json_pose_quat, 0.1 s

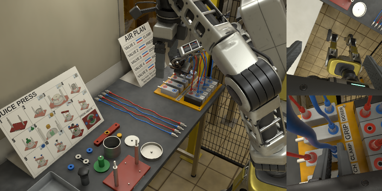R 445 -506 102, -15 -60 -78, -97 24 0, 12. L 361 181 564, 0 0 -100, 0 -100 0, 110. Base. Camera 183 828 952, 28 -75 -60, -93 -36 0
{"right": {"position": [0.445, -0.506, 0.102], "rotation": [0.260, 0.581, -0.744, 0.203], "gripper": 0.012}, "left": {"position": [0.361, 0.181, 0.564], "rotation": [0.000, 1.000, 0.001, 0.000], "gripper": 0.110}, "base": [0.000, 0.000, 0.000]}

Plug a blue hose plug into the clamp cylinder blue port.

{"right": {"position": [0.445, -0.506, 0.089], "rotation": [0.259, 0.581, -0.745, 0.204], "gripper": 0.000}, "left": {"position": [0.361, 0.182, 0.563]}}
